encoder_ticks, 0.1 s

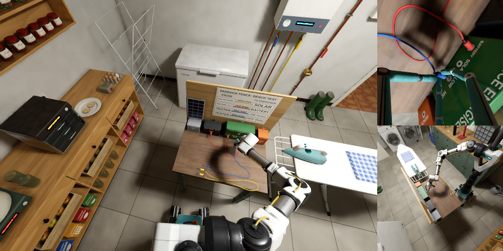R joints 52 54 -79 87 45 -52 55, 680 -403 850, 43 -7 -90, 89 -13 44, 11, tips 0 -13 167, 11 2 201, -11 2 200. Torso joints 487. Base. Camera 48 -6 2000, 56 4 -83, 6 -100 -1
2641,2663,1151,3039,2562,1453,2672,11,0,-13,167,11,2,201,-11,2,200,487,0,0,2048

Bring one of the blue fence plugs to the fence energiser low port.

2650,2648,1152,3011,2575,1455,2653,15,0,-13,167,-13,-1,191,13,-1,191,487,0,0,2048
